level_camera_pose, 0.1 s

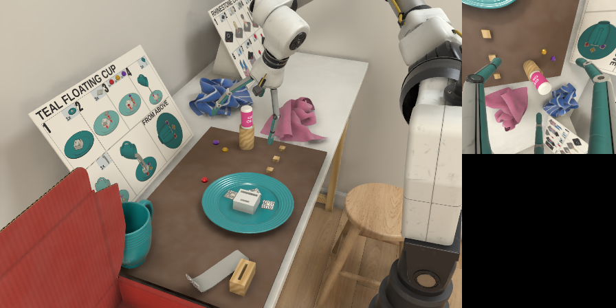R 48 575 1019, -26 91 33, -57 -42 71, 175, tips 0 -96 200, 82 48 199, -83 48 200. Base. Camera 689, 0 57 82, 100 0 0
R512644505474591533443458571175t500500500i500500500m500500500 B500500500

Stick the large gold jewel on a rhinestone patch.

R510641505476592532442460571170t500506500i495497500m505497500
